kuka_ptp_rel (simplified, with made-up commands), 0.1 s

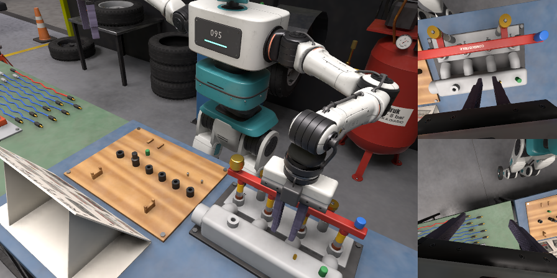R joints 166 74 -138 97 -69 114 -145, 349 -460 307, 0 0 -100, 26 97 0, 128. L joints 88 68 -81 75 87 -97 15, 484 508 121, 0 1 -100, -14 99 1, 29. Torso joints 389. Base. Camera 897 636 651, -61 -53 -60, -67 74 4

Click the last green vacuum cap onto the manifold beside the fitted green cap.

R: PTP_REL {A1 -0.01, A2 -0.19, A3 0.05, A4 -0.23, A5 0.11, A6 0.07, A7 -0.09}
L: PTP_REL {A1 0.66, A2 -0.62, A3 -0.95, A4 3.63, A5 0.71, A6 0.17, A7 4.32}
SET_torso({t1 -1.4})
